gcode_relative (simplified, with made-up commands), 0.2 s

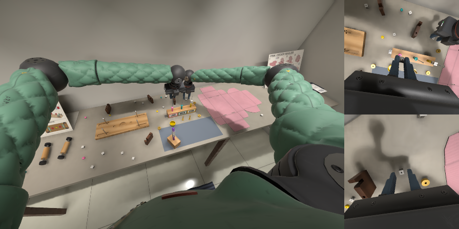R 829 -375 32, 0 0 -100, -19 -98 0, 32. L 699 -207 195, 32 0 -95, 0 -100 0, 13. Base. Head -17 49. Camera 140 -29 696, 62 -19 -76, -30 -95 0

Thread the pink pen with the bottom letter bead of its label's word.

T1 G91 G1 X0.3 Y0.2 Z-4.7 A0.0 B0.1 C-0.7 S31.5
T2 G91 G1 X0.4 Y0.3 Z-5.1 A0.0 B0.1 C-0.3 S8.5
